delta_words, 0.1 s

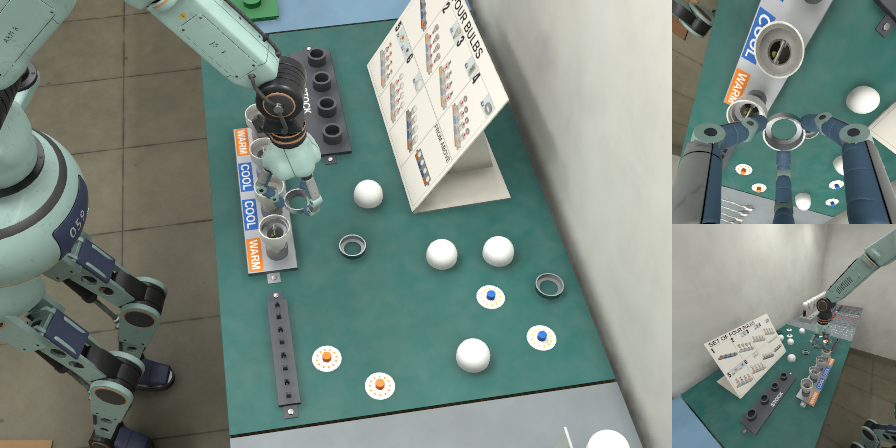R -90 1142 960, 4 100 -2, 99 -4 15, 44, tips 0 -30 146, 26 15 146, -26 14 146. Base. Camera 1265, -2 78 62, 100 2 0

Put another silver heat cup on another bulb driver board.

R left 34 up 1 away 39 tipaway 0 close 15t500507498i491495497m508495497
